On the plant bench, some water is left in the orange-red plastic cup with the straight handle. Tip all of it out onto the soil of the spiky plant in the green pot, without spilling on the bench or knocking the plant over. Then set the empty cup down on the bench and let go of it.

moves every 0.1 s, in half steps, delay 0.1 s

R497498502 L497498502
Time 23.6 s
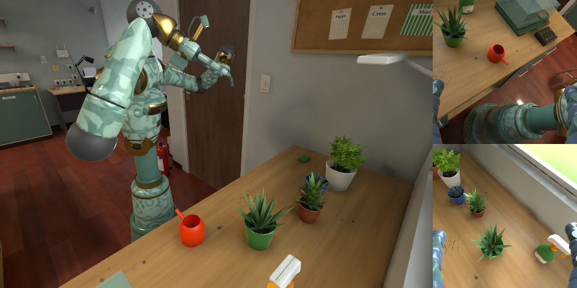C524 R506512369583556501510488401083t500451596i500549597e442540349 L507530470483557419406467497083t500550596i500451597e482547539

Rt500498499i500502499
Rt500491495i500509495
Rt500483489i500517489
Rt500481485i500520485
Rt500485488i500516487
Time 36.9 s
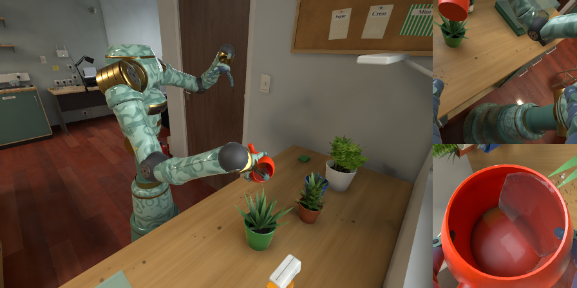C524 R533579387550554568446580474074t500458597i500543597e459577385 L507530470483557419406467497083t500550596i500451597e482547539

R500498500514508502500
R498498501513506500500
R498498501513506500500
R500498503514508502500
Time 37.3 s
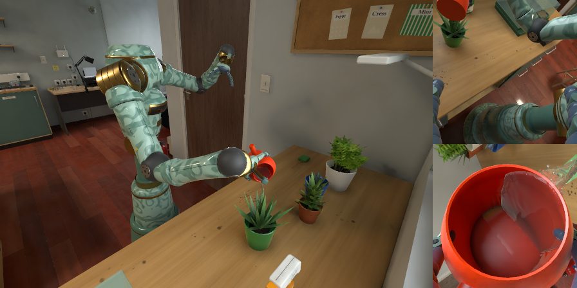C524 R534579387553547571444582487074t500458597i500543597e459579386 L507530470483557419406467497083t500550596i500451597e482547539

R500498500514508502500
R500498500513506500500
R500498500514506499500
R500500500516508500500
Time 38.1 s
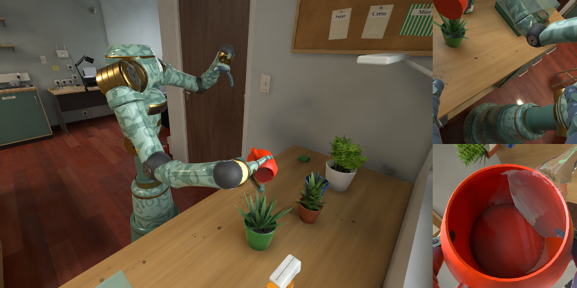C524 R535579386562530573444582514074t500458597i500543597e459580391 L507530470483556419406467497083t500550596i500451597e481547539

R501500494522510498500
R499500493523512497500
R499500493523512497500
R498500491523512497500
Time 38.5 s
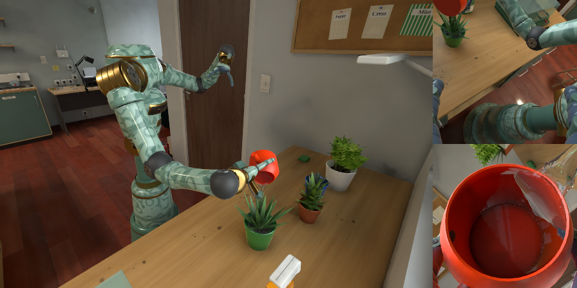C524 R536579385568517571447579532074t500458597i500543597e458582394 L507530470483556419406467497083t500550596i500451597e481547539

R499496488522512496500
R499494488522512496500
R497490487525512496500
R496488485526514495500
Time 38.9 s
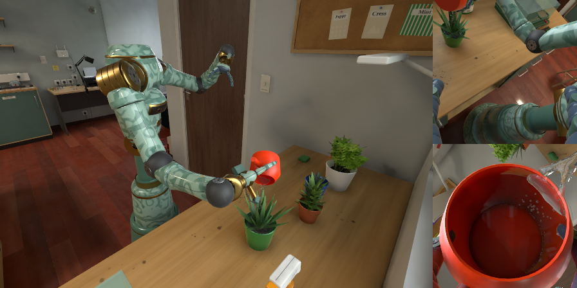C524 R536578382575502566453573550074t500458597i500543597e458583396 L507530470483556419406467497083t500550596i500451597e481547539

R493484485527514492500
R493484485528514491500
R493486488528514491500e508504527
R495490491524512492500
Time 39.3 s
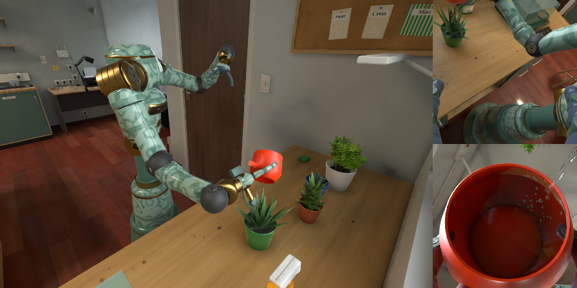C524 R535575378581484557464563569074t500458597i500543597e458584401 L507530470483557419406467497083t500550596i500451597e482547539

R496494495516508495500
R498496497510506497500
hold
R497498500503502498500
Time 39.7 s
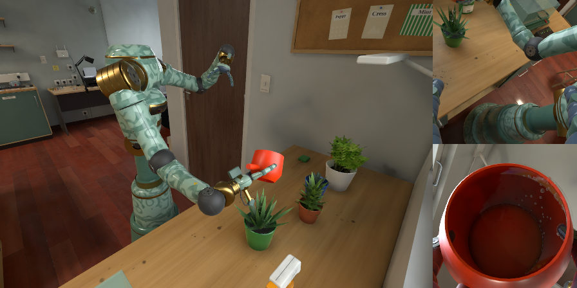C524 R535574377583477551469558576074t500458597i500543597e458584404 L507530470483556419406467497083t500550596i500451597e482547539

R497498500503502498500
hold
R497498500502500499500
hold
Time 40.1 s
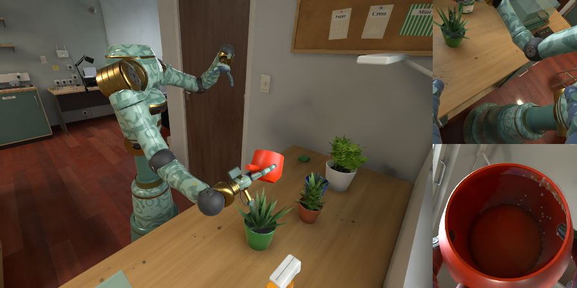C524 R535574377583475550470557577074t500458597i500543597e459584404 L507530470483556419406467497083t500550596i500451597e482547539

hold
hold
hold
hold
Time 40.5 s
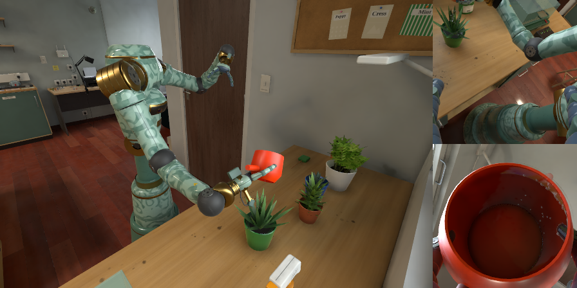C524 R535574377583475550470556577074t500458597i500543597e459584404 L507530470483556419406467497083t500550596i500451597e482547539

hold
hold
hold
hold
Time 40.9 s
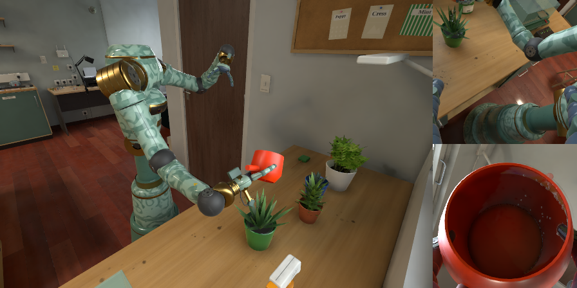C524 R535574377583475550470556577074t500458597i500543597e459584404 L507530470483556419406467497083t500550596i500451597e482547539

hold
R498498501496498501500
R498500504491496505500
R499502508482490506500
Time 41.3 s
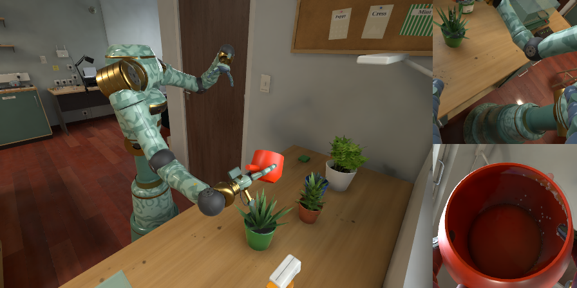C524 R535574378583478552469558575074t500458597i500543597e458584403 L507530470483556419406467497083t500550596i500451597e482547539

R500506510473486508500
R501510514469484509500
R501514517467484510500
R499514518466482509500
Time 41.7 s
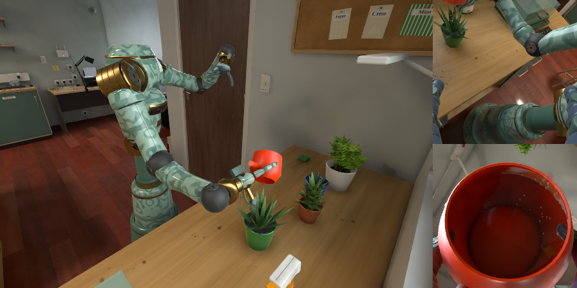C524 R536577381577497564456570556074t500458597i500543597e458583398 L507530470483556419406467497083t500550596i500451597e482547539

R499510518465482507500
R497504515467482506500e508490484
R493500513467484506500
R487496513465484504500
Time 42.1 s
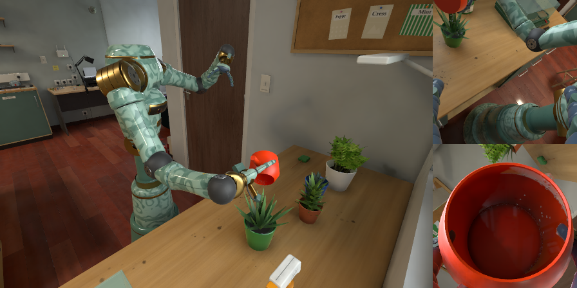C524 R536579384568518572447579530074t500458597i500543597e458582394 L507530470483556419406467497083t500550596i500451597e482547539

R479494509464486503500
R470494503464490503500
R463494501464492503500
R459494499463492501500
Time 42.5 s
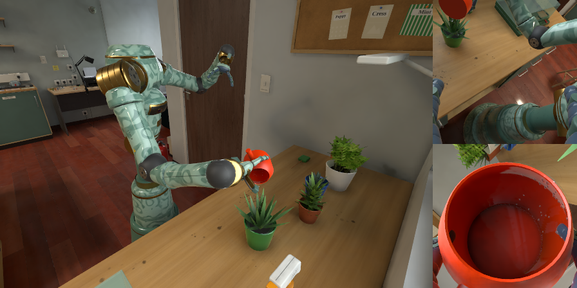C524 R530579385561539569443582503074t500458597i500543597e454582389 L507530470483556419406467497083t500550596i500451597e481547539

R455494497463492501500e473504485
R454496496463492501500
R455498497464490500500
R453500499464488500500
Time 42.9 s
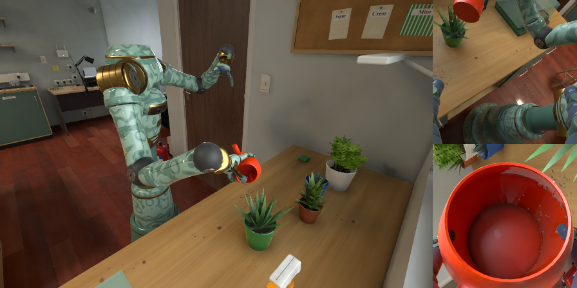C524 R521579385557556560443580480074t500458597i500543597e448583387 L507530470483556419406467497083t500550596i500451597e482547539

R453504499463488498500
R455506497463490498500e453494473
R458508498465488497500e449490471
R458510498464486496500
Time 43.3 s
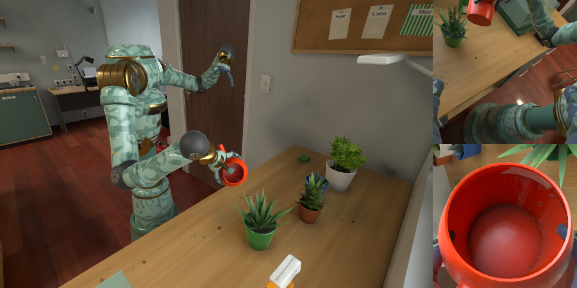C524 R511581384552572546447570451074t500458597i500543597e436582381 L507530470483556419406467497083t500550596i500451597e482547539

R459512499464486496500
R459514499465486494500
R459518499467486493500
R459522499467486493500
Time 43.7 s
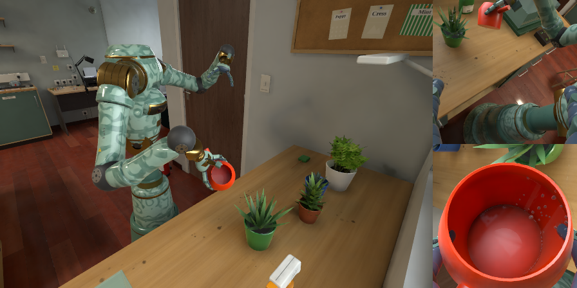C524 R502584383552580531456555429074t500458597i500543597e425580379 L507530470483556419406467497083t500550596i500451597e482547539

R460526498465486492500
R462530500465486492500
R462532500467484490500
R463538498466484489500
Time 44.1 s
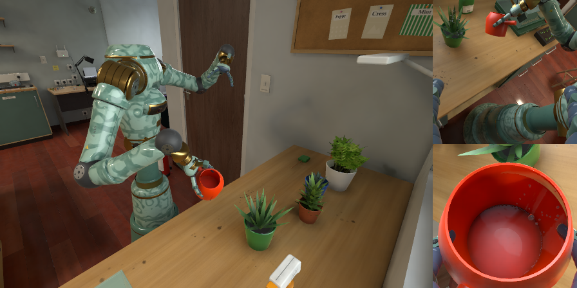C524 R495590383554583517466539415074t500458597i500543597e416579380 L507530470483556419406467497083t500550596i500451597e482547539

R463544498467484487500e439494532
R464550500467484487500e440492537
R467558500469484486500e444492549
R469570499469482486500e449492552
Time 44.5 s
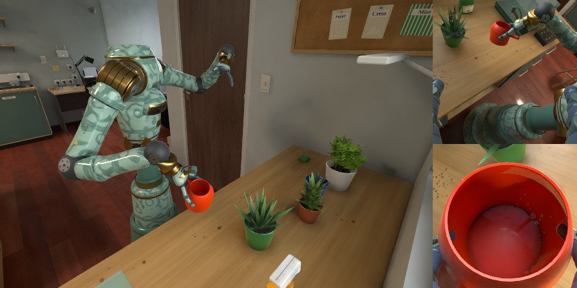C524 R487602382561579502482517403074t500458597i500543597e399577390 L507530470483556419406467497083t500550596i500451597e482547539

R470582498470484485500e456488542
R475594497473486485500e473492527
R480600498480488488500e490498516
R487586500489492493500
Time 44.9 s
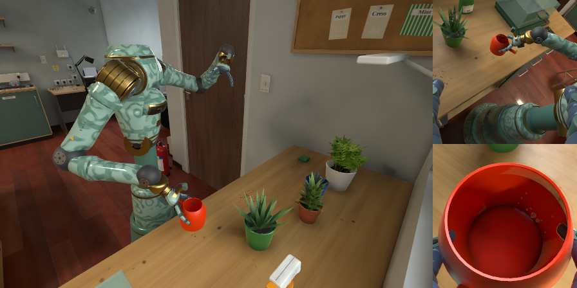C524 R482622382569572495494498400074t500458597i500543597e392575396 L507530470483556419406467497083t500550596i500451597e482547539

R492564499
R496540498
R499522498
R498514501
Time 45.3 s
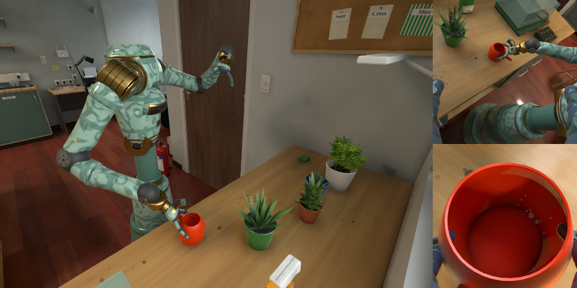C524 R481632381570572494495497400074t500458597i500543597e394577396 L507530470483556419406467497083t500550596i500451597e482547539

R498510501
hold
R499500498
hold
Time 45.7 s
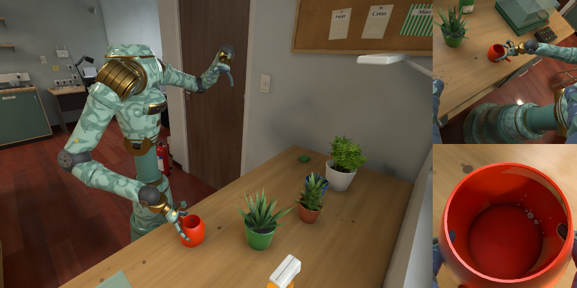C524 R481634382570572494495497400074t500458597i500543597e395577396 L507530470483556419406467497083t500550596i500451597e482547539

hold
Rt500511502i500479501
Rt500504501i500493501
Rt500499500i500501500
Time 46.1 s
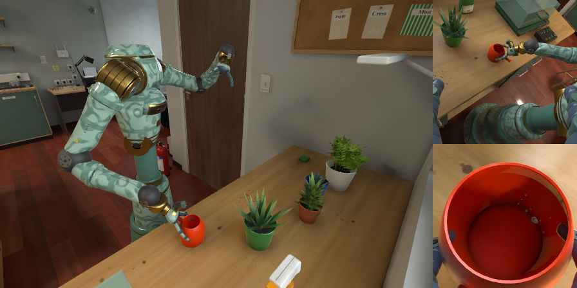C524 R481634382570572494495497400075t500457597i500544596e395577396 L507530470483556419406467497083t500550596i500451597e482547539

Rt500497500i500503500
Rt500495500i500504500
Rt500490497i500508498
Rt500492498
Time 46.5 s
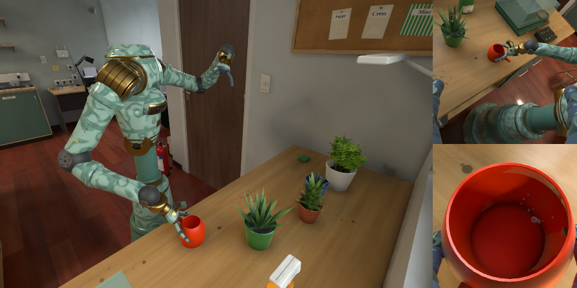C524 R481634382570572494495497400083t500451596i500549596e395577396 L507530470483556419406467497083t500550596i500451597e482547539

Rt500496499i500504499
Ri500501500
hold
R496498501t500496497i500504498
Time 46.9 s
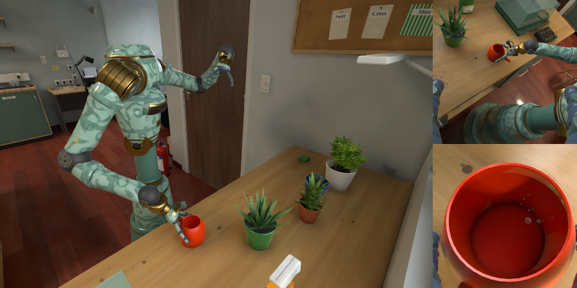C524 R481634382570572494495497400083t500447595i500553595e395577396 L507530470483556419406467497083t500550596i500451597e482547539

R488488501t500493495i500506496
R476474501
R457454503e455472515
R442434504e443460527
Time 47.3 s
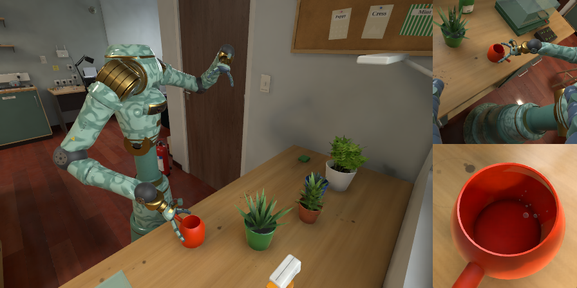C524 R478630382570572495495497400083t500441590i500558592e392575396 L507530470483556419406467497083t500550596i500451597e482547539

R438420505e438452538
R442418504e446454545
R457432503e461464541
R471452502e476476531
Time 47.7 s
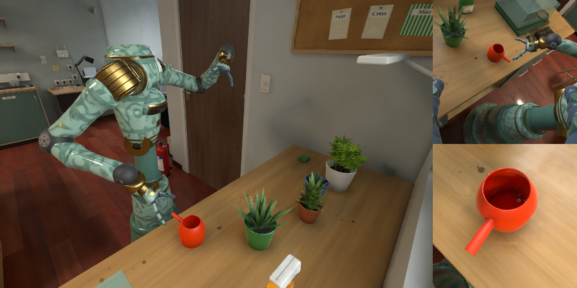C524 R465612383569572494495497400083t500440590i500559591e378564406 L507530470483556419406467497083t500550596i500451597e482547539

R486474501e488488517
hold
hold
hold
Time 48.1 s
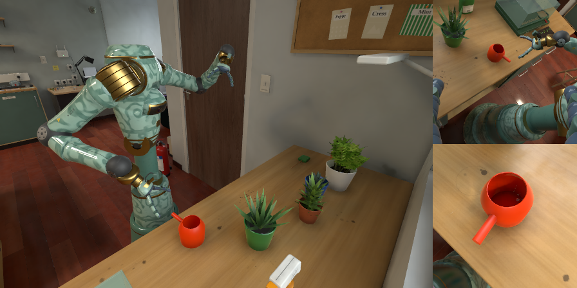C524 R463609383570572494495497400083t500440590i500559591e376562408 L507530470483556419406467497083t500550596i500451597e482547539

hold
hold
R498500497
hold
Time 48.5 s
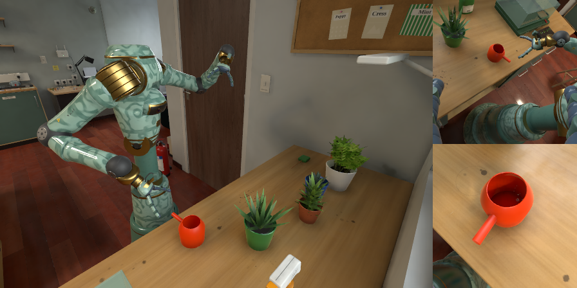C524 R463609383570572494495497400083t500440590i500559591e376562408 L507530470483556419406467497083t500550596i500451597e482547539

R497500500
hold
hold
hold
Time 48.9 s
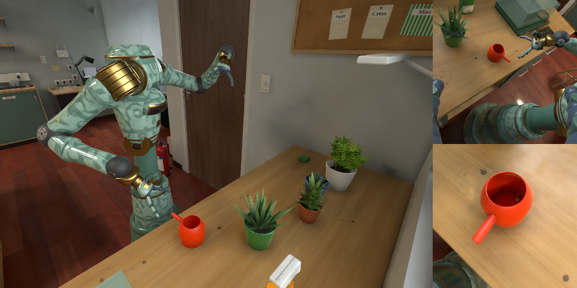C524 R463609383570572494495497400083t500440590i500559591e376562408 L507530470483556419406467497083t500550596i500451597e482547539

hold
hold
hold
hold
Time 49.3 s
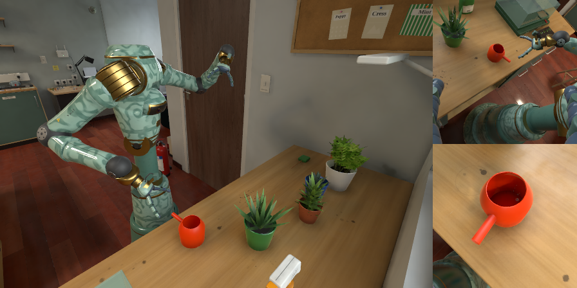C524 R463609383570572494495497400083t500440590i500559591e376562408 L507530470483556419406467497083t500550596i500451597e482547539

hold
hold
hold
hold
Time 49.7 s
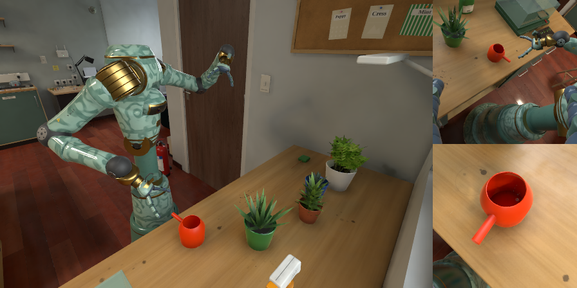C524 R463609383570572494495497400083t500440590i500559591e376562408 L507530470483556419406467497083t500550596i500451597e482547539

hold
hold
hold
hold
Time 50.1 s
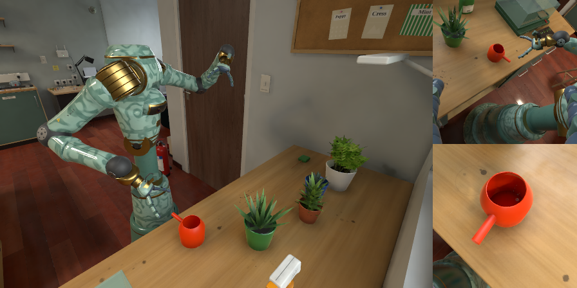C524 R463609383570572494495497400083t500440590i500559591e376562408 L507530470483556419406467497083t500550596i500451597e482547539

done
